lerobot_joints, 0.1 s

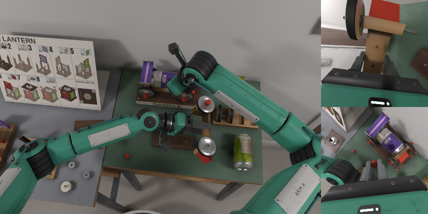R joints 57 53 -56 111 -105 76 9, 596 -226 222, 27 35 -90, 67 -74 -8, 17. L joints 52 -2 -83 74 104 -28 33, 474 -328 110, -13 -93 -35, 4 34 -94, 51. Torso joints 746. Camera 142 -183 1046, 42 0 -91, -9 -100 -4
{"right_j1.pos": 56.9, "right_j2.pos": 53.5, "right_j3.pos": -56.0, "right_j4.pos": 111.0, "right_j5.pos": -105.1, "right_j6.pos": 76.1, "right_j7.pos": 8.9, "right_grip.pos": 15, "left_j1.pos": 51.7, "left_j2.pos": -1.8, "left_j3.pos": -83.3, "left_j4.pos": 73.9, "left_j5.pos": 103.5, "left_j6.pos": -28.2, "left_j7.pos": 32.7, "left_grip.pos": 47, "t1.pos": 746.4}

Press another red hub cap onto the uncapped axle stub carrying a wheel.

{"right_j1.pos": 54.0, "right_j2.pos": 61.9, "right_j3.pos": -52.4, "right_j4.pos": 114.0, "right_j5.pos": -96.1, "right_j6.pos": 73.1, "right_j7.pos": -3.2, "right_grip.pos": 0, "left_j1.pos": 47.8, "left_j2.pos": -6.9, "left_j3.pos": -79.5, "left_j4.pos": 64.8, "left_j5.pos": 106.9, "left_j6.pos": -32.4, "left_j7.pos": 22.3, "left_grip.pos": 38, "t1.pos": 746.6}
